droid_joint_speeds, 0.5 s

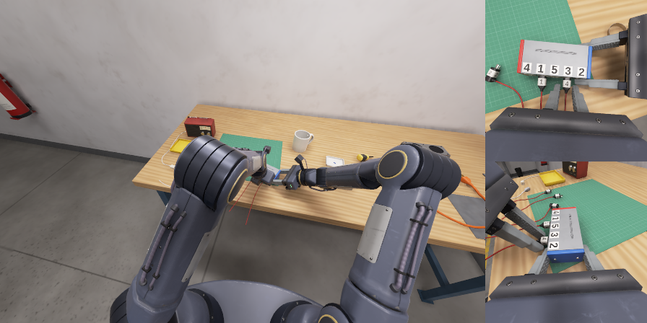R joints 4 46 -6 95 74 41 46, 588 -95 19, 41 74 -53, 88 -48 0, 60. L joints -51 54 -37 92 29 25 154, 553 -41 29, 39 -21 -90, -49 -87 0, 23. Torso joints 471. Camera 55 6 635, 71 6 -71, 9 -100 0

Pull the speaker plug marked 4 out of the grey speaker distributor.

[0.00, 0.00, 0.00, 0.00, 0.00, 0.00, 0.00, 0.54, -0.01, -0.02, 0.00, 0.03, 0.00, -0.01, 0.00, 1.00, 0.000]
